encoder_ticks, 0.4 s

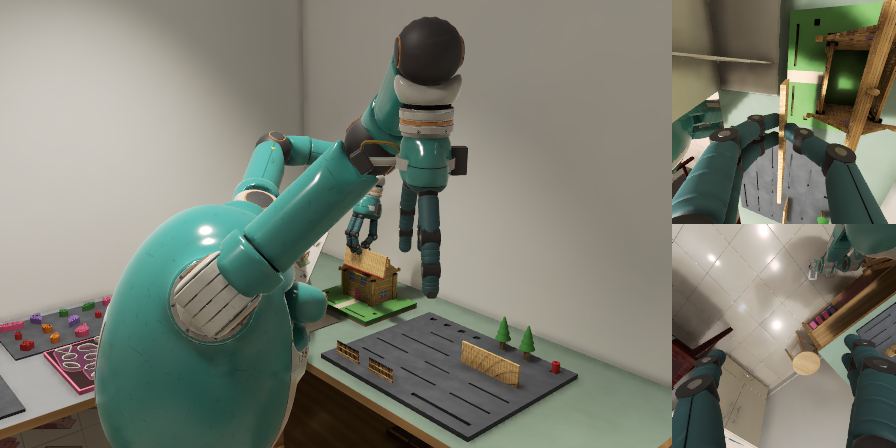R joints 143 16 84 86 48 115 3, 306 -437 525, 0 0 -100, 0 100 0, 126, tips 0 -75 146, 12 74 147, -12 74 147. L joints 85 113 -92 82 -61 92 24, 281 600 193, -21 -21 -96, 74 60 -29, 0, tips 0 7 145, 12 -10 146, -12 -10 146. Torso joints 472. Base. Camera 200 -1184 789, 1 96 -28, 100 -1 0
3679,2231,3003,3024,2599,3357,2087,126,0,-75,146,12,74,147,-12,74,147,3020,3330,996,2987,1358,3089,2315,0,0,7,145,12,-10,146,-12,-10,146,472,0,0,2048

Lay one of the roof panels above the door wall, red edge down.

3679,2231,3003,3023,2599,3357,2087,126,0,-75,146,12,74,147,-12,74,147,2960,3235,977,2686,1382,3171,2104,0,0,-5,139,12,-1,143,-12,0,143,472,0,0,2048
